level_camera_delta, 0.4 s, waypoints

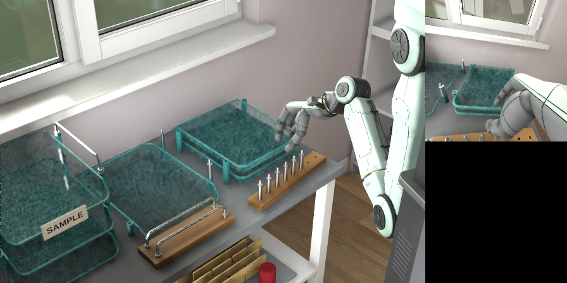R 181 907 1342, -41 90 -17, -38 -1 92, 23, tips 20 27 149, 20 85 150, 8 52 89, -13 48 79. Base. Camera 1032, -1 56 83, 100 3 0

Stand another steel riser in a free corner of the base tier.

R556512515500491499501t500500500i500500500m500500500r500500500 B500500500
